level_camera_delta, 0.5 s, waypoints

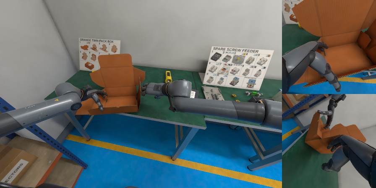R 55 434 456, -7 84 54, -95 -23 23, 57, tips 17 10 123, 27 84 125, 6 84 125, -16 84 121. L -232 485 445, 54 84 -5, 16 -16 -97, 96, tips 17 26 115, 30 -116 116, 6 -118 117, -21 -134 102. Base. Head 9 43. Camera 1353, 0 68 73, 100 0 0

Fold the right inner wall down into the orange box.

R500500501500500500500t500500500i500500500m500500500r500500500 L501505499497500499499t499500500i500499500m500499500r500505503 B500500500 E501500
